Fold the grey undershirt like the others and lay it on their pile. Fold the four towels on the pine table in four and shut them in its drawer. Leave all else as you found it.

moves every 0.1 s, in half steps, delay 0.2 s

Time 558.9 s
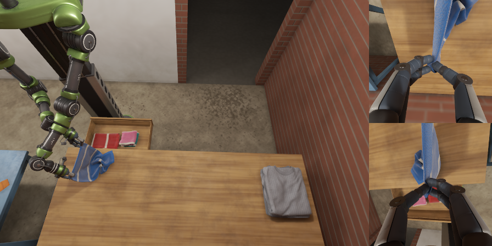C562 R321815371515596475402517506000t500490645i512503647m488502646e247772457 L314819319495600494599504487000t500511644i512496646m488495645e333738400

R498486501498488508500 L523484501499488506500
R497484499500486510500 L524480500497484507500
R497482499499484513500 L527480501497484507500
R497482499500484514500 L530478501498482508500
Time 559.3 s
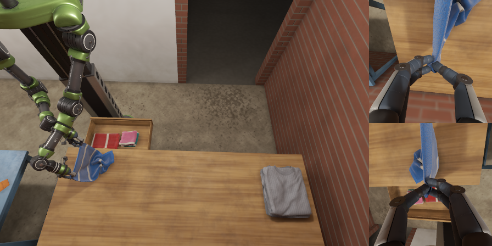C562 R320813371512596476401513500000t500490645i512503647m488502646e248772456 L318817318493599493600507493000t500511644i512496646m488495645e336741402

R499480498498482516500 L532476500498482511500
R499480498498482516500 L531476503498480511500
R498478497498480518500 L533474502496478512500
R496478498497480521500 L534472504495478513500
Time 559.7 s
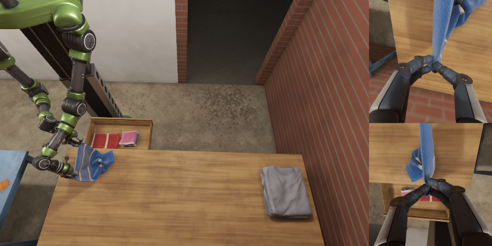C562 R320811370507597476401504490000t500490645i512503647m488502646e250773452 L322813318488599491599512504000t500511644i512496646m488495645e339744403

R495476496496480522500 L534472504494478516500
R495478496494480523500 L534472504494478516500
R497478495494480523500 L531474503492480517500
R497478495492480524500 L529474504491480518500
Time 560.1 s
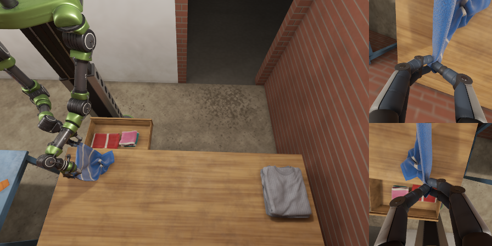C562 R319807369498597474403492478000t500490644i512503647m488502646e253773448 L328809318482597486597521516000t500510644i512496646m488495645e344748406

R497480495491482526500 L528476505489480522500
R497480495489482527500 L528476505489480522500
R498482497486484526500 L526476506487480523500
R498482497486484526500 L526478506486482522500
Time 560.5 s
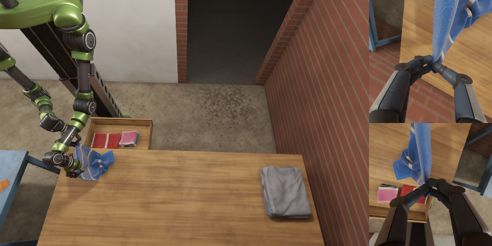C562 R318804368488594469408477468000t500490644i512503647m488502646e256773444 L332805318473594478591533526000t500510644i512496646m488495645e349752410

R498482497485484525500 L523478506484482523500
R498480494485484525500 L523478506484482523500
R498480494484484526500 L522478507485482525500
R496482493484484526500 L522478507485482525500
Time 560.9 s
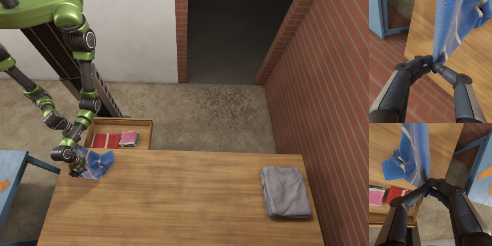C562 R317801366477589460416461462000t500490644i512503647m488502646e258773442 L336801318464587467582546532000t500510644i512496646m488495645e354757415

R496482493484482526500 L522478507485482525500
R493480493485482525500 L522478507485482525500
R494478492485482525500 L521476505485482525500
R494476492485484525500 L521476505487482523500
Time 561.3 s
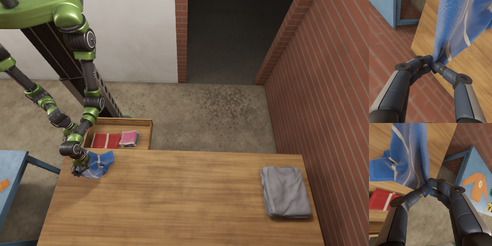C562 R316797365469580449427446459000t500490644i512503647m488502645e260773441 L340797319456578455571561536000t500510644i512496646m488495645e358761421

R494476492484484526500 L519478507487482523500
R493476490484486526500 L519476507484482523500
R493476490482486524500 L520476508482482524500
R493476490482486524500 L518474509482484524500
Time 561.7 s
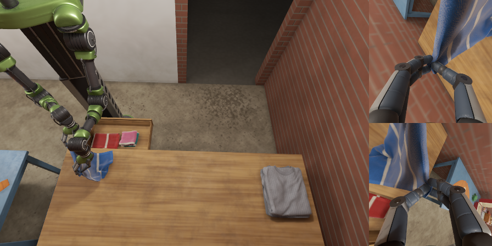C562 R315793363464570439440432458000t500491644i512503647m488502645e262773440 L343793319452567444558572537000t500510644i512496646m488495645e362764427

R493474490482484524500 L517474508482484524500
R494474487482484524500 L517474508483484521500
R493474486481486522500 L517474508483482521500
R491474487481486522500 L516474509483482521500
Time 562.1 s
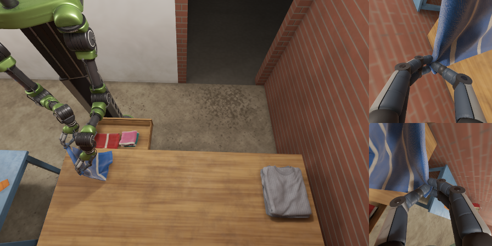C562 R314789360460558429454420460000t500491644i512503647m488502645e262773440 L347789320449554433543583535000t500510643i512496646m488495645e364767434

R490472485480486521500 L513472508482482520500
R490470485482484520500 L514472510482482517500
R489470483482484517500 L512468511484482516500
R486468483484484516500 L511468512486480515500
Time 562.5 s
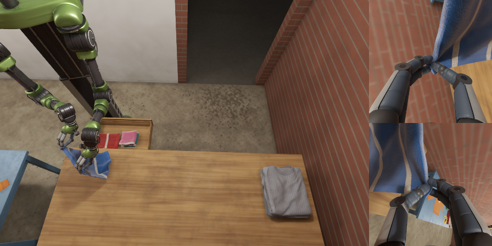C562 R313784357460545420468411466000t500491644i512503647m488502645e262773441 L349784321451541423530591530000t500510643i512496646m488495645e365769440

R485468481484484516500 L511466512487480513500
R484466480484484516500 L511466512486480512500
R484464477485484513500 L512464514488482511500
R485462474486484512500 L510462515488482511500
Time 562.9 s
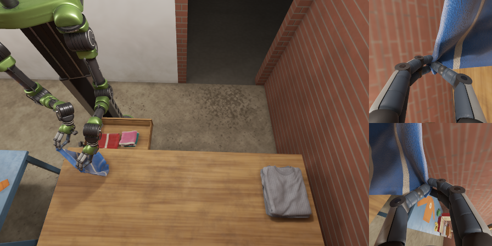C562 R311779353465534413480406472000t500491644i512503647m488502645e260773442 L352779322458531415519595525000t500510643i512496646m488495645e365771447

R486460473485484510500 L510460518490482510500
R486460473486484512500 L510458518488482508500
R485458474487482509500 L509458520490482507500
R486458476490482507500 L508458523490482507500
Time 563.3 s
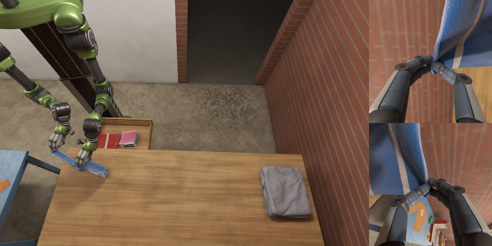C562 R309772348471524407489403479000t500491644i512503647m488502645e258773443 L354772324466523409511597520000t500510643i512496646m488495645e364772452

R487456477491482504500 L505458525492480506500
R490458478493482504500 L505458528493480504500
R491458480493482504500 L504458527494478502500
R491460480495482503500 L504460527494480502500
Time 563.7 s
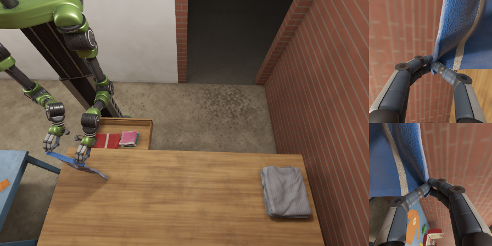C562 R307765344480517403495402483000t500491644i512503647m488502645e256773445 L356765328475517405505599516000t500510643i512496646m488495645e364773457

R492462481494484502500 L501462523494480502500
R495464482494484502500 L501464523497482502500
R496468483496486501500 L500466522497482502500
R495468486496486501500 L499470520498484501500
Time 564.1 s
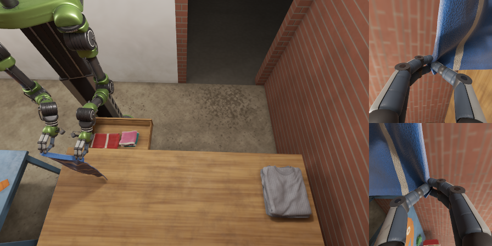C562 R306758340490514401498401486000t500491644i512503647m488502645e255773445 L357758332487514402502599513000t500510643i512497646m488495645e363773460

R497472488498488501500 L498472518497484499500
R497474488498490501500 L498474516497486499500
R498478489500490500500 L498478516498488501500
R499480491500492500500 L499480513498490501500
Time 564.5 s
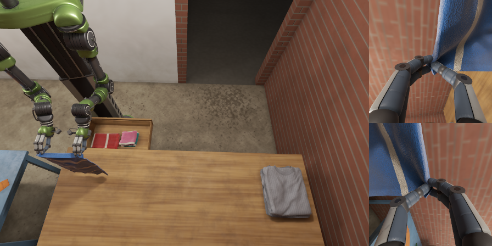C562 R305754337498512401500401488000t500491644i512503647m488502645e256773445 L357754335497513401501599513000t500510643i512497646m488495645e363773462

hold
hold
L499496503
hold
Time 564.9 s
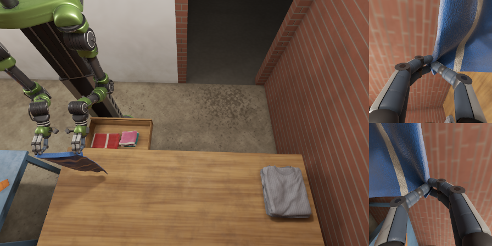C562 R305751335502513401500401487000t500491644i512503647m488502645e257773443 L357751336502512401500599512000t500510643i512497646m488495645e362773462

hold
hold
hold
hold
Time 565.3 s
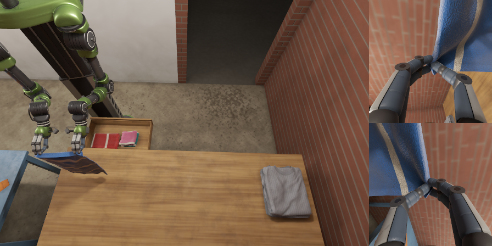C562 R305751335502512401500401488000t500491644i512503647m488502645e257773443 L357751336502512401500599512000t500510643i512497646m488495645e362773462

hold
L498500504
hold
hold
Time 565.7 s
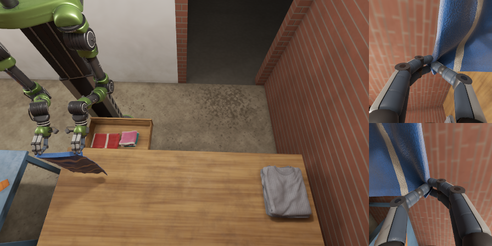C562 R305751335502512401500401488000t500491644i512503647m488502645e257773443 L357751336502512401500599512000t500510643i512497646m488495645e362773462

hold
hold
hold
hold
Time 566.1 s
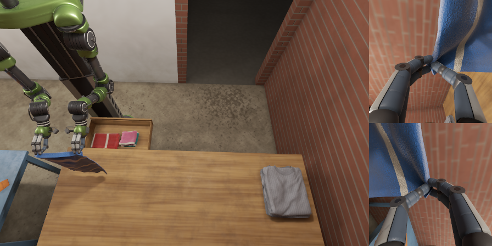C562 R305751335502512401500401488000t500491644i512503647m488502645e257773443 L357751336502512401500599512000t500510643i512497646m488495645e362773462

hold
hold
hold
hold
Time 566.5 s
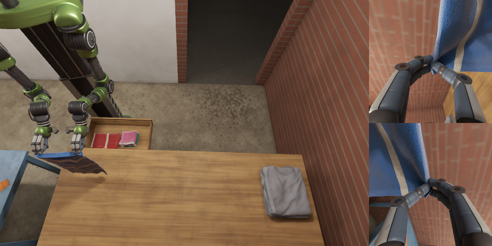C562 R305751335502512401500401488000t500491644i512503647m488502645e257773443 L357751336502512401500599512000t500510643i512497646m488495645e362773462

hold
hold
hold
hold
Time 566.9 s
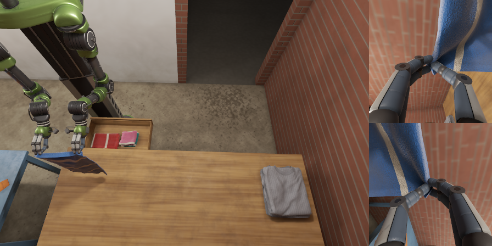C562 R305751335502512401500401488000t500491644i512503647m488502645e257773443 L357751336502512401500599512000t500510643i512497646m488495645e362773462

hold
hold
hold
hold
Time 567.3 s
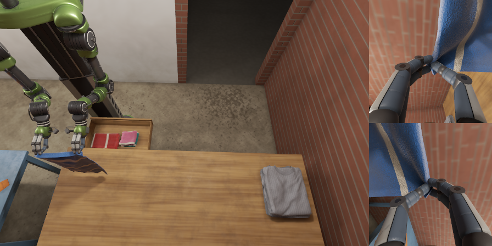C562 R305751335502512401500401488000t500491644i512503647m488502645e257773443 L357751336502512401500599512000t500510643i512497646m488495645e362773462

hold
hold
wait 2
B497501499
B485502496
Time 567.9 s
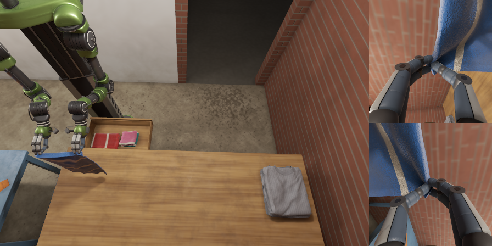C562 R305751335502512401500401488000t500491644i512503647m488502645e257773443 L357751336502512401500599512000t500510643i512497646m488495645e362773462

L499496503 B469505491
B455507487
B450507485
B454506487
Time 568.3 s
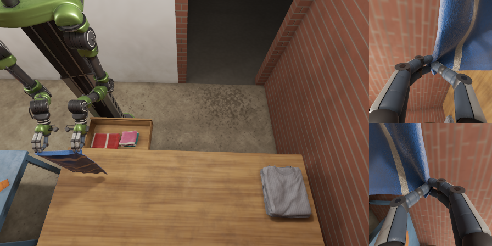C562 R303752341500513401500401487000t500491644i512503647m488502645e256773450 L354752341500513401500599513000t500510643i512497646m488495645e362773468

L499500503 B467505490
hold
R503510472
hold
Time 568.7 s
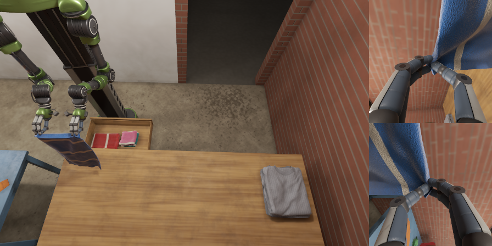C562 R297749365497511401499401489000t500491644i512503647m488502645e254773470 L348749363497511401500599511000t500510643i512497646m488495645e361773484

hold
hold
hold
hold
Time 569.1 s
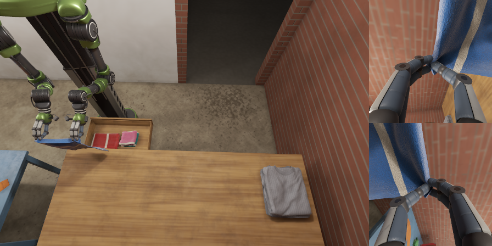C562 R298752357497513401500401487000t500491644i512503647m488502645e255773470 L349752355497513401500599513000t500510643i512497646m488495645e361773483

hold
hold
R500504490500500500500
hold
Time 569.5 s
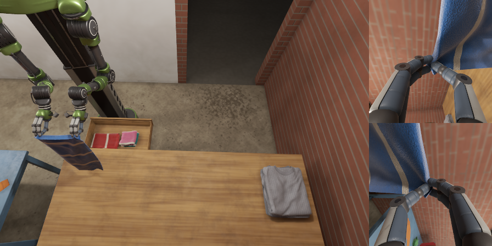C562 R297750362497512401500401488000t500491644i512503647m488502645e254773470 L348750360497512401500599512000t500510643i512497646m488495645e361773484

hold
R498496508
hold
hold
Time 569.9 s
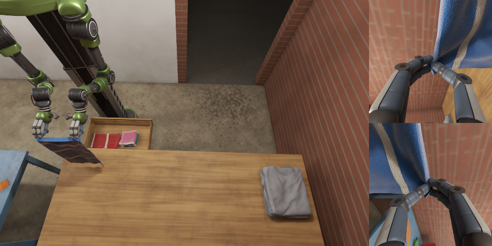C562 R297751359497512401500401488000t500491644i512503647m488502645e254773470 L349751358497512401500599512000t500510643i512497646m488495645e361773483

hold
hold
hold
hold
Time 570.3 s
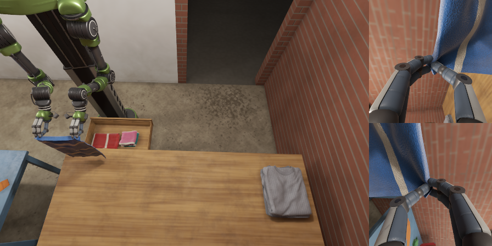C562 R297751360497512401500401488000t500491644i512503647m488502645e254773470 L349751359497512401500599512000t500510643i512497646m488495645e361773484

hold
hold
R498498508 L498498508
R500500510 L501500512
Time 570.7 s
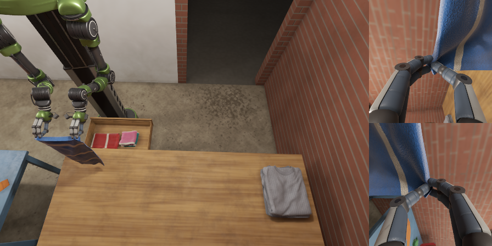C562 R297751360497512401500401488000t500491644i512503647m488502645e254773470 L349751358497512401500599512000t500510643i512497646m488495645e361773484

R498502516500498500500 L501502519500498500500
R498502518 L500502524500496500500
R497504524500496500500 L499504530
R496504527 L498504533500496500500
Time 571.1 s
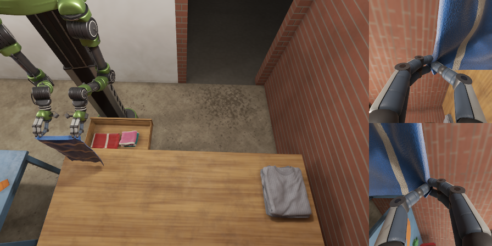C562 R297751361498512401500401488000t500491644i512503647m488502645e254773471 L349751360497512401500599512000t500510643i512497646m488495645e361773485

R496506527500496500500 L500506532
R496506527 L500506532
R498508526 L501508530500498500500
R498508526500498500500 L501508530
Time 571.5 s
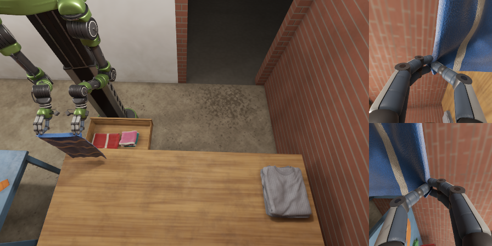C562 R297752365500512401500401488000t500491644i512503647m488502645e251773475 L349752365499512401500599512000t500510643i512497646m488495645e362773490

R498508526 L501508530500496500500
R496510527500498500500 L499510530
R497510528500498500500 L499510530
R496512527 L500510529500498500500
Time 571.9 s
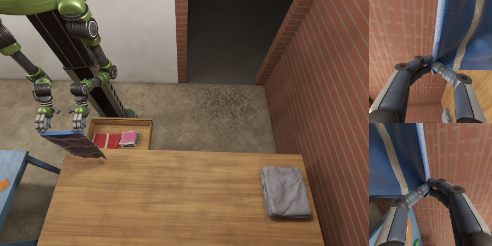C562 R297754369501512401500401488000t500491644i512503647m488502645e248773478 L349754370501512401500599512000t500510643i512497646m488495645e363773495

R498512526 L502510528
R500512524503498501500 L502512528503498501500
R499510520 L501510523
R500508517 L501508519
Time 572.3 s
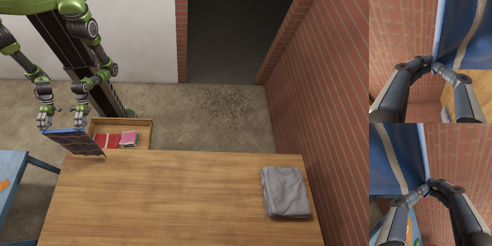C562 R296756374502513401500401487000t500491644i512503647m488502645e244773481 L349756374502513401500599513000t500510643i512497646m488495645e364772501

R500504510
hold
hold
hold
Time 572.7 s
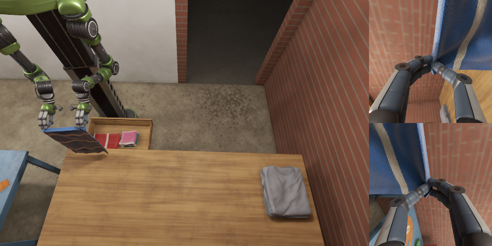C562 R297757376502514401500401486000t500491644i512503647m488502645e242772483 L349757377502514401499599514000t500510643i512497646m488495645e365772504

hold
hold
hold
hold
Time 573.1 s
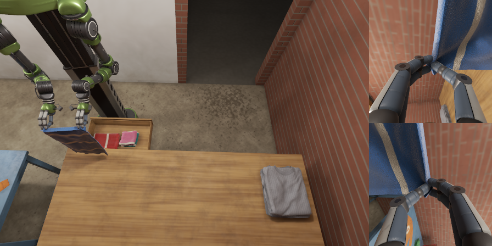C562 R297757376502514401500401486000t500491644i512503647m488502645e242772483 L349757377502514401499599514000t500510643i512497646m488495645e365772504

hold
hold
hold
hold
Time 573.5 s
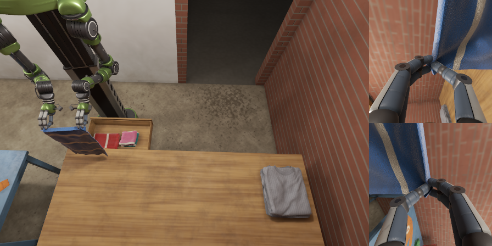C562 R297757376502514401500401486000t500491644i512503647m488502645e242772483 L349757377502514401499599514000t500510643i512497646m488495645e365772504

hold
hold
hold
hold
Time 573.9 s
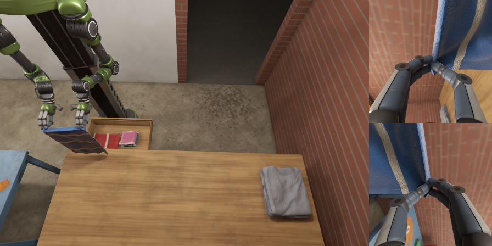C562 R297757376502514401500401486000t500491644i512503647m488502645e242772483 L349757377502514401499599514000t500510643i512497646m488495645e365772504

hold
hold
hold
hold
